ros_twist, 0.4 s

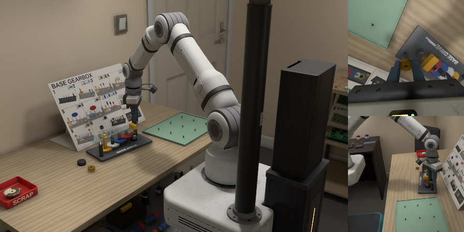R 652 -215 847, 0 0 -100, -55 83 0, 25. Base. Camera -466 941 1511, 57 -73 -37, -79 -61 0

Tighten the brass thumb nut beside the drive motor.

twist: {linear: {x: 0.000, y: 0.000, z: 0.000}, angular: {x: 0.00, y: -0.01, z: -1.39}}
gripper: {position: 0.000}
cmd_vel: {linear: {x: 0.000, y: 0.000}, angular: {z: 0.000}}
